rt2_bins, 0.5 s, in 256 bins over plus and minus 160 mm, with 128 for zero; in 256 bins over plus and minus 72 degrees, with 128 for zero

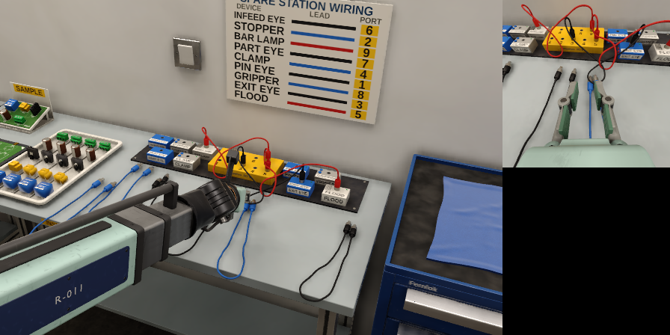R 782 -62 71, 85 14 -50, 17 -99 0, 28. Base. Camera -130 -475 753, 79 33 -52, 39 -92 1

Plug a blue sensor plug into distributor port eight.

0 128 127 116 128 128 123 182 128 128 128
